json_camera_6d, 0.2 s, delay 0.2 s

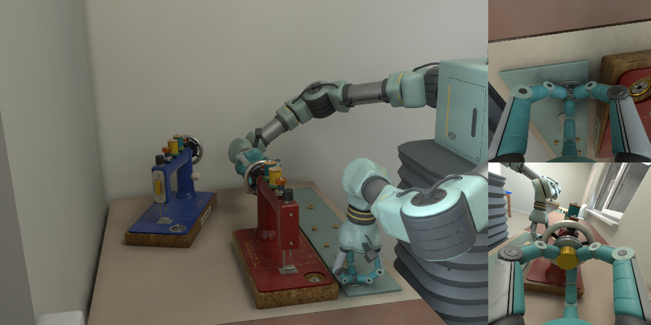R 39 33 1401, 17 27 -95, -95 31 -8, 26, tips 0 -24 132, 16 10 132, -15 12 132. L 238 255 1171, -3 93 38, -84 18 -51, 11, tips 0 14 133, 11 -7 133, -12 -7 133. Base. Camera 600, -3 -96 -29
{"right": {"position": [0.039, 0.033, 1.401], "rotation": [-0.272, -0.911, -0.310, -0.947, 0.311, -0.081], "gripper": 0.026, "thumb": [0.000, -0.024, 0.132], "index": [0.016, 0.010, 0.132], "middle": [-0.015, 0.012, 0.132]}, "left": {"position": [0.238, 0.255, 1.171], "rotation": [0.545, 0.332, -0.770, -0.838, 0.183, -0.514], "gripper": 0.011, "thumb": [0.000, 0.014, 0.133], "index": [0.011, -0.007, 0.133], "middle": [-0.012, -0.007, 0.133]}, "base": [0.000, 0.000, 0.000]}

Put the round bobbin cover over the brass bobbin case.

{"right": {"position": [0.041, 0.033, 1.401], "rotation": [-0.278, -0.909, -0.309, -0.945, 0.317, -0.081], "gripper": 0.011, "thumb": [0.001, -0.008, 0.123], "index": [0.003, -0.003, 0.120], "middle": [-0.009, -0.007, 0.121]}, "left": {"position": [0.238, 0.251, 1.169], "rotation": [0.545, 0.332, -0.770, -0.838, 0.183, -0.514], "gripper": 0.000, "thumb": [0.000, 0.007, 0.129], "index": [0.002, -0.001, 0.127], "middle": [-0.002, -0.001, 0.127]}, "base": [0.000, 0.000, 0.000]}
